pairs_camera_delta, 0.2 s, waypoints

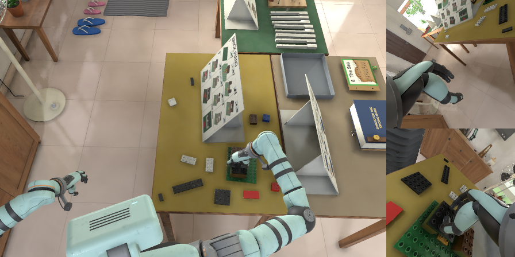R 184 159 1275, 5 59 80, -99 -6 11, 12, tips 14 22 90, 15 55 91, 5 37 62. L -420 218 1149, 0 52 86, -38 79 -48, 39, tips 12 -13 104, 18 -65 105, 3 -65 105. Base. Camera 2014, 0 -52 -86

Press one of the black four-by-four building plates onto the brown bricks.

R: position x=-1 y=+5 z=+9 grip=-1 thumb thumb_x=+0 thumb_y=+0 thumb_z=+0 index index_x=-1 index_y=+0 index_z=+0 middle middle_x=+0 middle_y=+0 middle_z=+1 | L: position x=+0 y=+0 z=+0 grip=+1 thumb thumb_x=+0 thumb_y=+0 thumb_z=+0 index index_x=+0 index_y=-1 index_z=+0 middle middle_x=+0 middle_y=-1 middle_z=+0 | base forward=+0 left=+1 turn_left=-0.1
